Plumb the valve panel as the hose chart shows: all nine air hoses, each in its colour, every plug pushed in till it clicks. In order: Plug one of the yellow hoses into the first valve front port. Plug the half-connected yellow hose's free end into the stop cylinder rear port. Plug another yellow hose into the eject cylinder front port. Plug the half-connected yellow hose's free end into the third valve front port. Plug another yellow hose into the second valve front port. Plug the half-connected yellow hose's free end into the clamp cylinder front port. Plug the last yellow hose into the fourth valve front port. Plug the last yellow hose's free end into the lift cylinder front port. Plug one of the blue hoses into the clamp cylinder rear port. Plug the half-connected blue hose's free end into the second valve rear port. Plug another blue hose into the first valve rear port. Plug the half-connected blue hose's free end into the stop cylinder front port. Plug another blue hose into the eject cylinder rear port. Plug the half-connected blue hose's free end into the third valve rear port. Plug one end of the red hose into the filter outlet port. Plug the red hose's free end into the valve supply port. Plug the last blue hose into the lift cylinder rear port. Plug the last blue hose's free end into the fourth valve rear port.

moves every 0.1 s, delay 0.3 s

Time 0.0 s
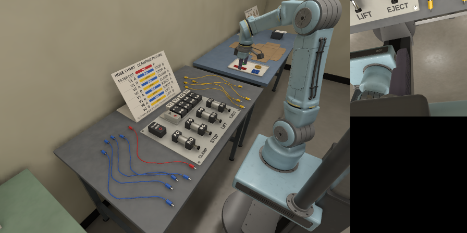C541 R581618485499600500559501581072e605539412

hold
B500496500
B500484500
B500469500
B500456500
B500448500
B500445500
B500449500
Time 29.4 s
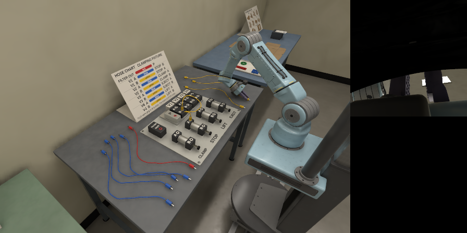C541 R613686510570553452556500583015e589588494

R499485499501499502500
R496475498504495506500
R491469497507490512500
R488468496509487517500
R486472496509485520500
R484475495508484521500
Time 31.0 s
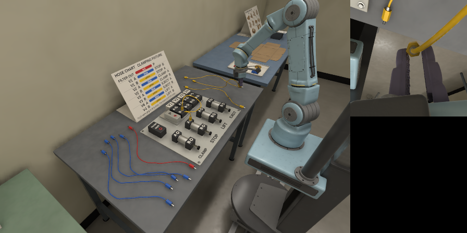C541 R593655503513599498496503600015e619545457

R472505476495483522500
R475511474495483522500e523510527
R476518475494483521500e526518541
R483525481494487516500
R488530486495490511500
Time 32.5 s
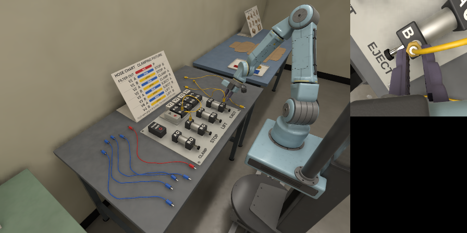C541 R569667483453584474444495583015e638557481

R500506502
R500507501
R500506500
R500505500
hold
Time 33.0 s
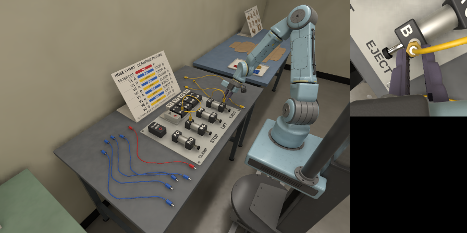C541 R569669483455585473444496582015e637558482

hold
hold
R500506500
R500510500
R500512500
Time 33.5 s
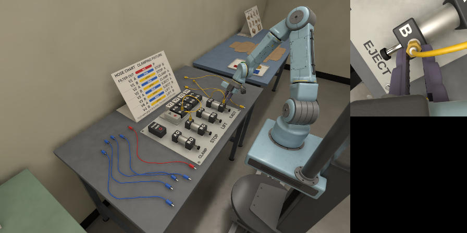C541 R569670483454585473444496582015e637560484

R500514500
R500513500
hold
R501503500
R501499500
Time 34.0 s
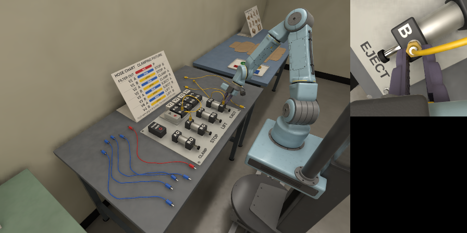C541 R569673483454584473443496582015e637562487

hold
hold
R501499500500500500511
R502500499
hold
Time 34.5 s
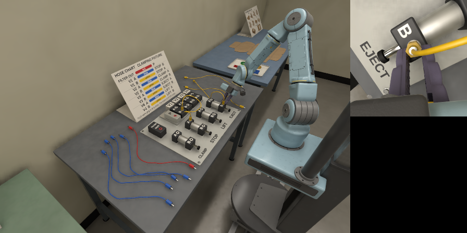C541 R569674483454585473444496582015e637562486

R500501499
hold
hold
hold
hold
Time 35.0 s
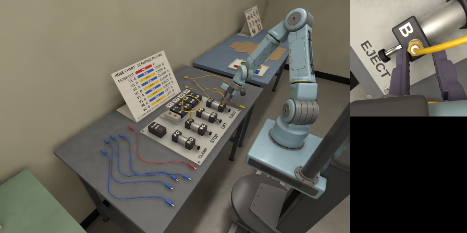C541 R570674483454585473444496582026e637562487

R503494501
R506486503
R512473506
R515461509500499499500
R512452510501497497500
R504450512503494495500
R497461518506490491500
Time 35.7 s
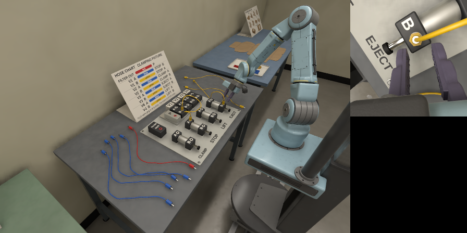C541 R572667484454585473444496583026e640557481

R492475525509485487500
R489490531511482485500
R488500534513482485500
R487506536514482485500
R486508537516481486500
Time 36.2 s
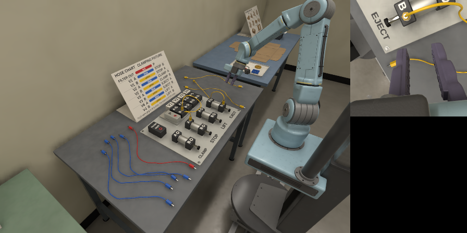C541 R575646492467591475434497575026e635546463

R485510539517481486500
R484512542519482487500
R482514544520483488500
R481514545521482489500
R479514546521481491500
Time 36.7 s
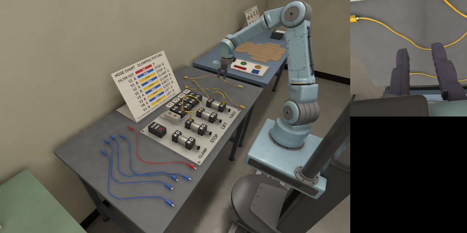C541 R568647510499600494412502548026e620552471

R477512547521481494500
R475510549521479498500
R473508548520478501500
R472507547518477503500
R471507545516476505500
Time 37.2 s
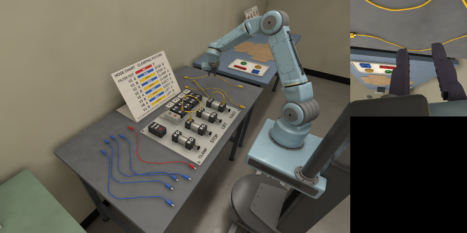C541 R558654535515593533402509519026e603561477

R475511539513478507500
R479516530510482507500
R486517517506488504500
R493516507502493502500
R498509502
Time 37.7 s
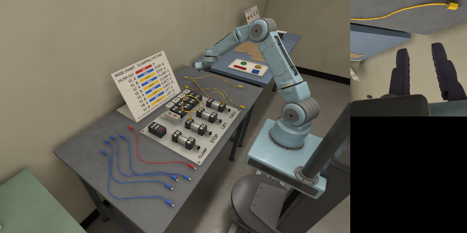C541 R544658560491577564402504481026e596570483

hold
hold
hold
R497506502501501501500
R495513504503502502500
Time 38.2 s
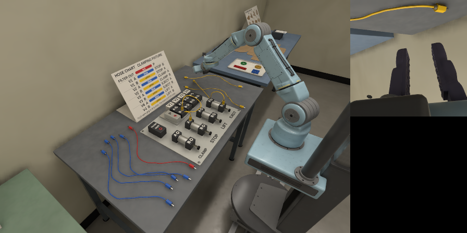C541 R540665567477571567406501467026e593575486

R492522507504504502500
R490527508505506502500
R490530508505506501500
R491528508505505501500
R494523506504504501500
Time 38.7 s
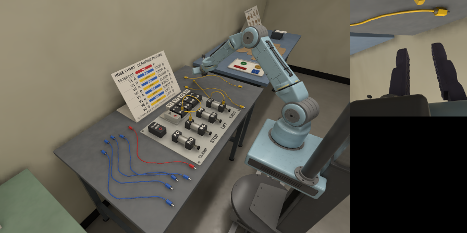C541 R538670569478568570405500470026e590580489

R496519504503502501500
R498513502
R500509501
hold
hold
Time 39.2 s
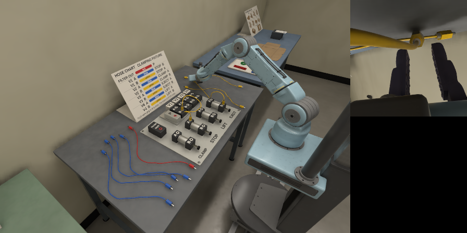C541 R534684572483562577402500478026e583593493

hold
R500500500500500500474
hold
hold
hold
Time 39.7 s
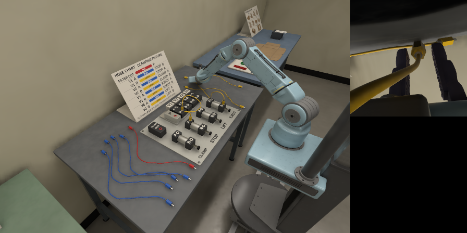C541 R534686573483562577402500478026e583595494

hold
hold
hold
hold
R500494500e503496500
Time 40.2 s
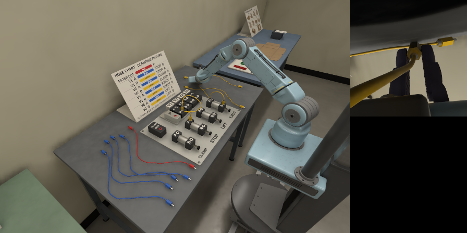C541 R534686573483562577402500478014e583595494

R500486499499501500500e504490497
R501473494497502500500e505479490
R500464487494503501500e507470485
R500459478491504503500e512464482
R500460470488504504500e518462482
R501463461485504505500e524463484
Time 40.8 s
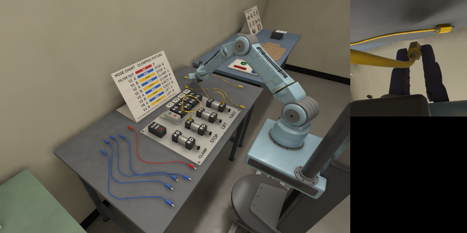C541 R534680572484563576402499480014e584590492

R501465454483504505500e530465486
R501471447480503503500e531472489
R501479442477502500500e529479493
R501491440475500496500e521489499
R500500440474498493500e513497504
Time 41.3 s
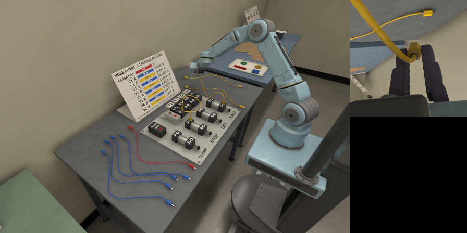C541 R534657551483580558402487489014e595570483

R496504442473496491500e506505509
R493504448473494491500
R490504454474493492500
R487504456474492492500
R485507460475491492500
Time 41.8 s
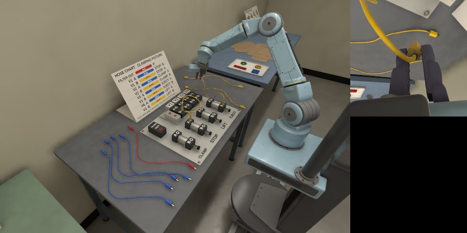C541 R533653519491598516401492490014e605565482

R485513464476492492500
R489523474482495493500
R493529483488497495500
R497524492494498498500
R499515498498500500500
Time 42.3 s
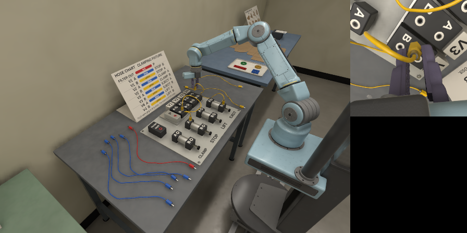C541 R526658498506596471403499477014e597576490

R501507500
hold
hold
R500500500
hold
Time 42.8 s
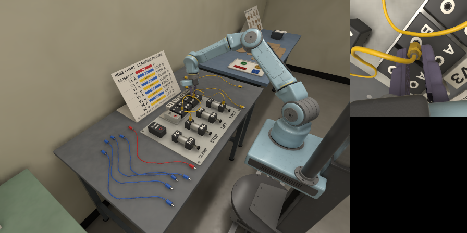C541 R524667495509593464403500476014e592585494

R499502500
R499505500500499499500
R499507501
R500507501
R500506500
R500505500
hold
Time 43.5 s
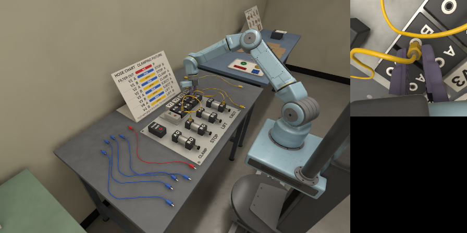C541 R524668495510593464403501475014e591586494

hold
R501507500
R501512500
R501514500
R501515500
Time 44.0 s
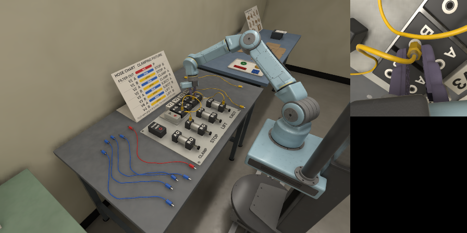C541 R524670495510593464403500475014e591587495

R501514500
hold
R501506500
R501503500
R501502500
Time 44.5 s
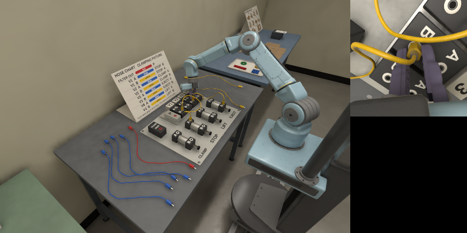C541 R524673495509593463403500475015e590589495

hold
hold
R501501501500500499511
R502501501
hold
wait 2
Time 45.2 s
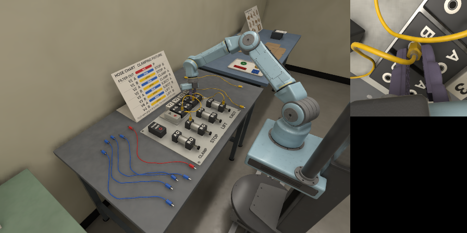C541 R524673495510593463403500475015e590589495

hold
hold
R500493502
R499484505
R499470509
R499458513501502500500
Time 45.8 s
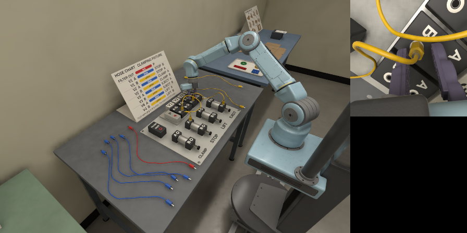C541 R525673495510593464403501475026e590588495

R503451514503506501500e513478492
R510455513505511501500
R518469515508517500500
R522485516511522500500
R525496519513524499500
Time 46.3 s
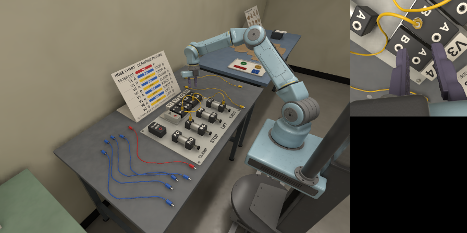C541 R525652501507594466402500481026e594581492

R528502520514525498500
R529505520513525497500
R531505520513524496500
R534506521513524494500
R536506521512524493500
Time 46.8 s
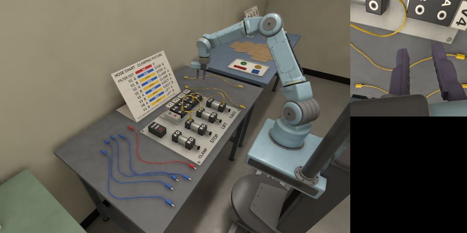C541 R539647511499599487403502524026e606566485

R538507522511524492500
R541507523510524491500
R542508523509524489500
R542509522509524489500
R539510521508525489500
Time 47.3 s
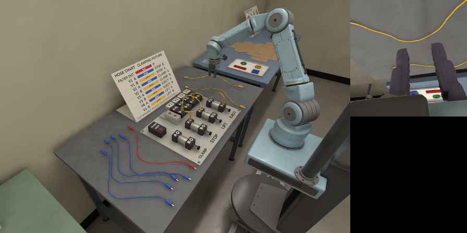C541 R556650521508599506422503562026e610559477

R537511520506525488500
R534512519505524487500
R533514518505524487500
R530515517504525487500
R528515516502525487500e490526522
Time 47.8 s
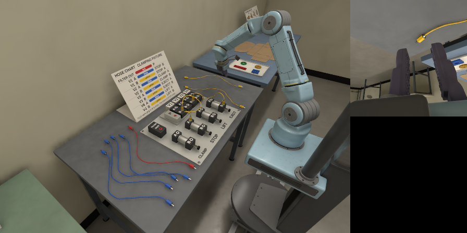C541 R578655533533594511460504591026e607560479

R526516515501525487500
R526516515501525487500
R523517514499524488500
R522518512498523489500
R516516509498517491500
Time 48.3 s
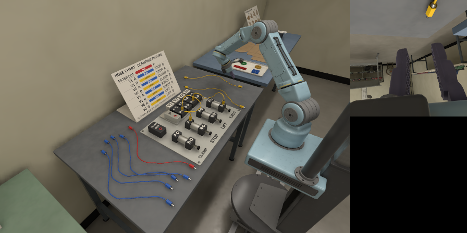C541 R595663542556583494507503600026e601573489

R509511505499511494500
R504506502
hold
R500500500500500500500
hold
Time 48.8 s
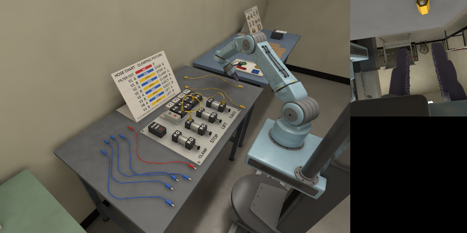C541 R605672548564571470543500590026e598590500

R500500500499500500500
R503504500498499497500
R507510501497497494500
R511518501496495490500
R514523502495493488500
R511523501496494489500
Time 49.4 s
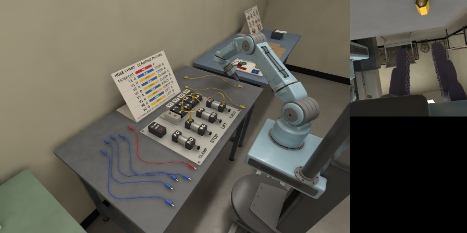C541 R605673548565569469543501590026e597592501

R507520501498497493500
R505514500499499496500
R503509500
R500504500500500499500
hold
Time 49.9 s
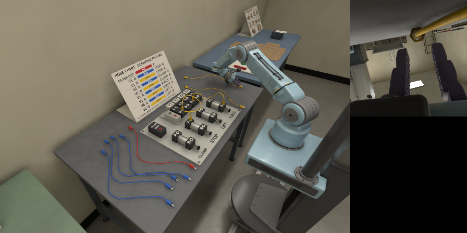C541 R611683549578555471535500594026e592603504

hold
R500500500
R500500500500500500474
hold
hold
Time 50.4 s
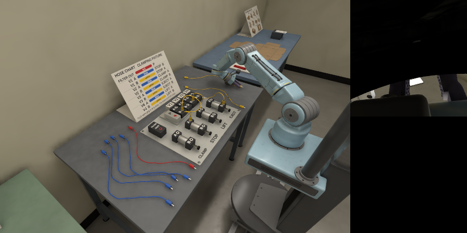C541 R612686549580553471534500594026e591606504

hold
hold
hold
hold
hold
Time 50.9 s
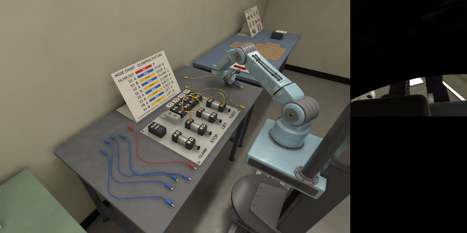C541 R612686549580553471534500594015e591606504

R500494500500499501500
R501485500
R503469500501496504500
R505455500502493508500e517450484
R509446499503489512500e527437477
R513445499503486515500
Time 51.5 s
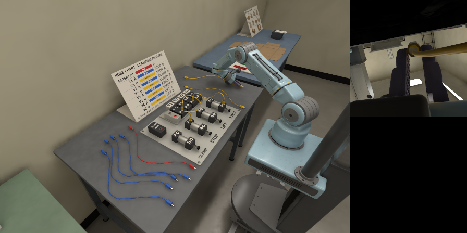C541 R612683549580554472534500594015e591603503

R514443498502484518500
R516442497501483519500
R516441497500484518500
R515441497500485516500
R515440495499486514500
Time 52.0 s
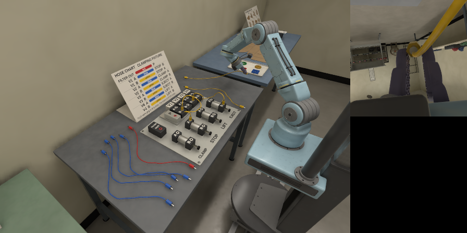C541 R617655548568572491511501599015e606571490

R513442490499487511500
R501453481500485507500
R487468471502484504500
R469488467501484504500
R454505466498485507500
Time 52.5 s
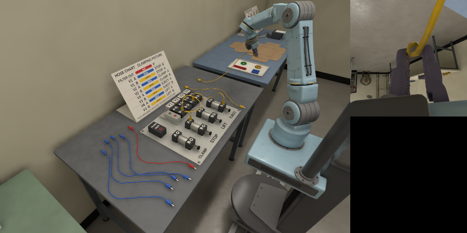C541 R625623546545589507482501598015e624549468

R444515469495486510500
R442517471493487512500
R442518472491487513500
R440519472489487513500
R441518472489487513500e494505512
